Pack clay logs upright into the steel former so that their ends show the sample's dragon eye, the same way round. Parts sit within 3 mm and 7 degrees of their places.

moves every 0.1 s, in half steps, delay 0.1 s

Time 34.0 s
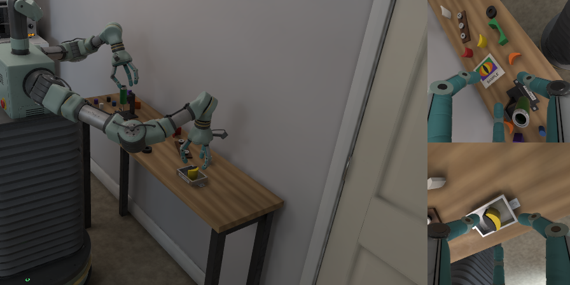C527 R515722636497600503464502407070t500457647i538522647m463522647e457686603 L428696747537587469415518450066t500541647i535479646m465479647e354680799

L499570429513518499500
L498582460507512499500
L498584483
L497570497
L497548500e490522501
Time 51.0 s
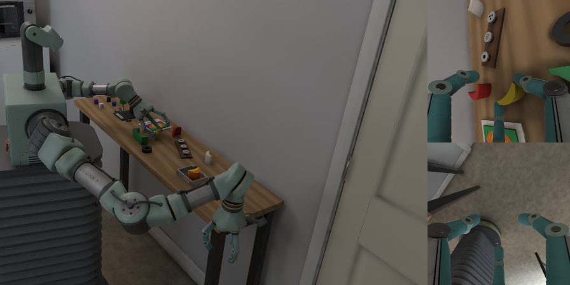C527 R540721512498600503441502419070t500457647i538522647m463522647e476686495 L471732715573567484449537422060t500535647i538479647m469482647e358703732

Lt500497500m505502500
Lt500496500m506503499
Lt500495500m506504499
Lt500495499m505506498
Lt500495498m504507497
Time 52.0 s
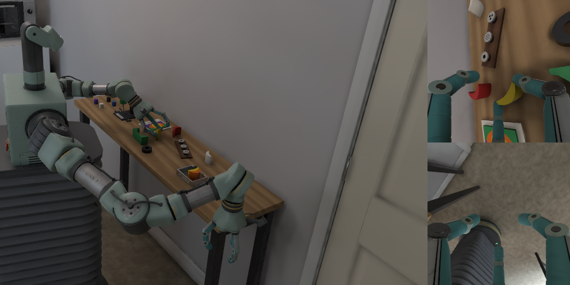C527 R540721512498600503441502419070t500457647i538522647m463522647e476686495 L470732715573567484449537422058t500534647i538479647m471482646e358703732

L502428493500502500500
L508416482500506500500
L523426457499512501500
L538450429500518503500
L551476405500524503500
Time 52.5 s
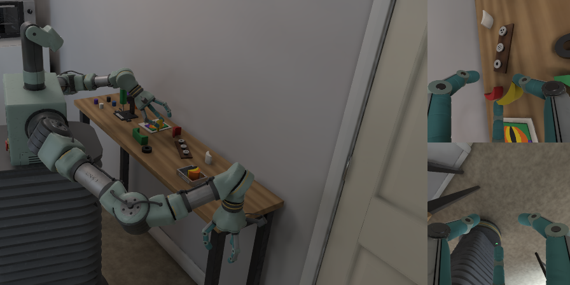C527 R540721512498600503441502419070t500457647i538522647m463522647e476686495 L472718712572567482447537424058t500534647i538479647m471482646e363698734

L557490394500528503500e603520478
L560498389500530503500e607522471
L560498389500530503500e609514467
L560496391500528503500e607506462
L560496391500528503500e606504455
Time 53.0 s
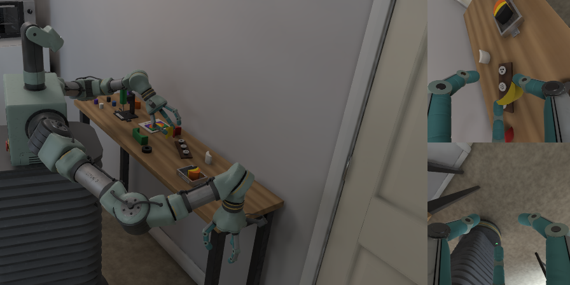C527 R540722512498600503441502419070t500457647i538522647m463522647e476686495 L486716687564569467430535438058t500534647i538479647m471482646e386701729

L560496391500528503500
L560498391500528503500
L559498390500528503500
L559500390500528503500
L556504396500528503500e590494426
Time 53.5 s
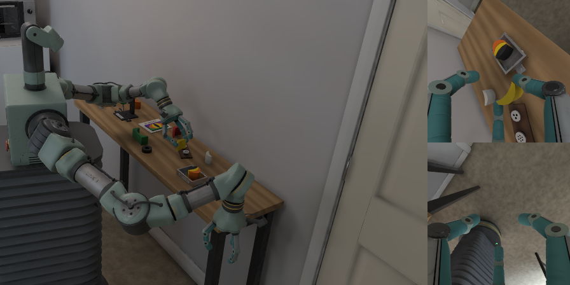C527 R540722511498600503441502419070t500457647i538522647m463522647e476686495 L501716658552571452416533457058t500534647i538479647m471482646e415699715

L551512405499524501500
L536516430500518500500
L521516458500510500500
L508508485
L500502494500502500500
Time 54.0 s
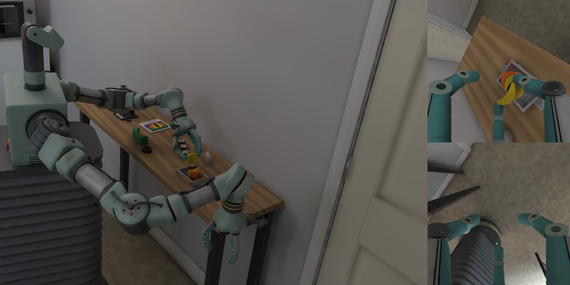C527 R540722511498600503441502419070t500457647i538522647m463522647e476686494 L511719641543572445410531471058t500534647i538479647m471482646e426699704

hold
hold
hold
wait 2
L496496504
hold
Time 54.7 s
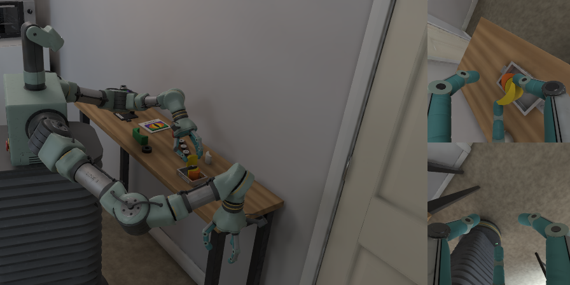C527 R540722511498600503441502419070t500457647i538522647m463522647e476686494 L511720640542572445409531471058t500534647i538479647m471482646e426699703

hold
hold
L497510503
L496526504
L496544504
L497550500500502500500
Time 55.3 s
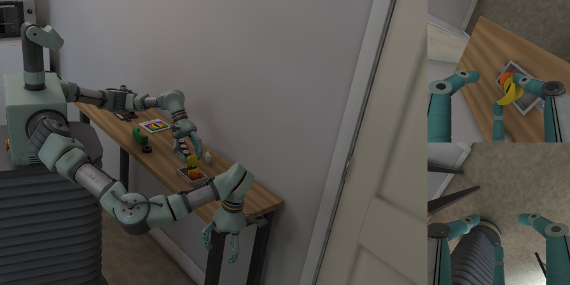C527 R540722511498600503441502419070t500457647i538522647m463522647e476686494 L511722640542572445409531471058t500534647i538479647m471482646e425700704

L500544497
L502530493
L502516496
L500508497
hold
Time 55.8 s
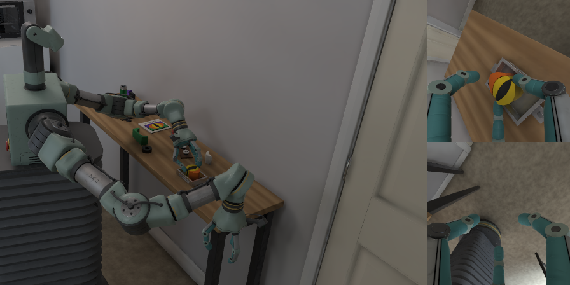C527 R540722511498600503441502419070t500457647i538522647m463522647e476686494 L511731640542572444409531472058t500534647i538479647m471482646e424705702

hold
hold
L497498500t500499500m500500501
L497500500t500499500m500500501
Lt500502500i501499500m499499500
Lt500503500i503498500m498500499
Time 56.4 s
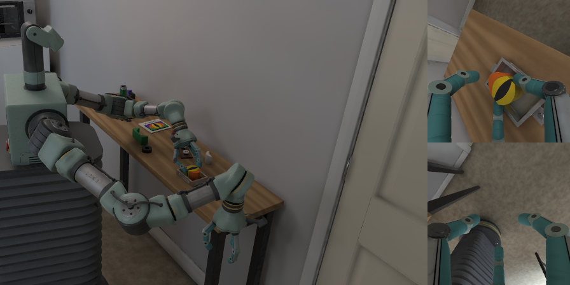C527 R540721511498600503441502419070t500457647i538522647m463522647e476686494 L511732640542572444409531472059t500534647i538479647m471481647e424705702

Lt500504500i504498500m497499499
L497496500i501499500m497499500
L497492500t500504500i498501500m496498500
L497486500i496502500m496499501
L497472503i496502500
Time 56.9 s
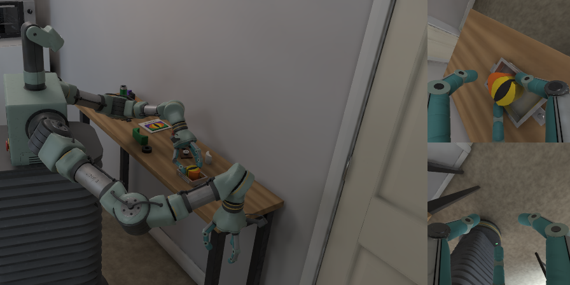C527 R540722511498600503441502419070t500457647i538522647m463522647e476686495 L511732640542572444409531472066t500539647i540477647m468480646e424705702

L496456504500498500500e510482502
L488440519500494500500e502474514
L478434538501488501500e491472528
L464446570503480503500
L450470593505474506500
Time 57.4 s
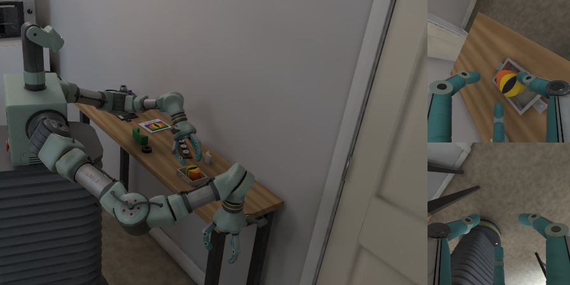C527 R540722511498600503441502419070t500457647i538522647m463522647e476686494 L509720644544572447410531468066t500541647i536479647m465479647e422700707

L443486609505470506500
L441490613505470506500
L441492613505470506500e429492556
L441490613505468506500
L441492613507468507500
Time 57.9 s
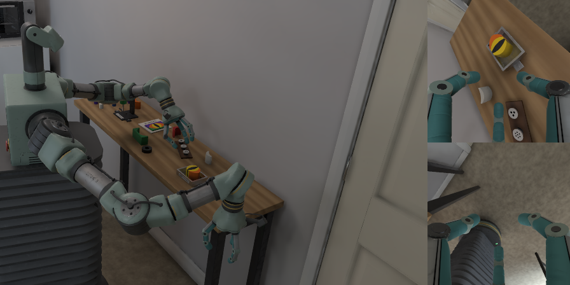C527 R540721512498600503441502419070t500457647i538522647m463522647e476686494 L497718670552577462419529448066t500541647i536479647m465479647e405697723

L441490613505468509500
L441492613504468507500
L441490613504468507500
L441492613504468507500e433484528
L444490613503468509500
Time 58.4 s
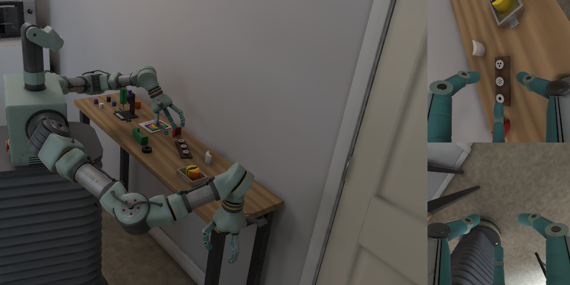C527 R540721511498600503441502419070t500457647i538522647m463522647e476686495 L484716697555581479434527430066t500541647i536479647m465479647e387691732

L443492611503468509500
L443490614503468509500
L441490613503468509500
L444488613503468509500
L444488613503468509500
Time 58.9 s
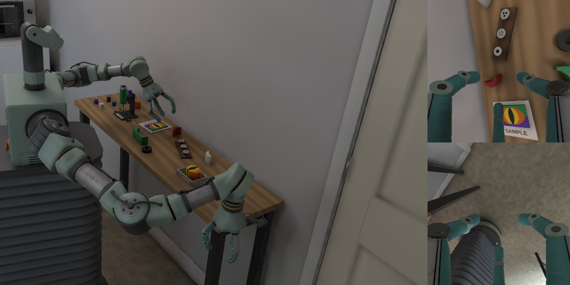C527 R540721512498600503441502419070t500457647i538522647m463522647e476686495 L472715721553585493450525417066t500541647i536479647m465479647e375687736

L444488613500468508500
L443490611500468508500
L443490611500468508500
L443490611500468508500
L444490613500468508500e489486502
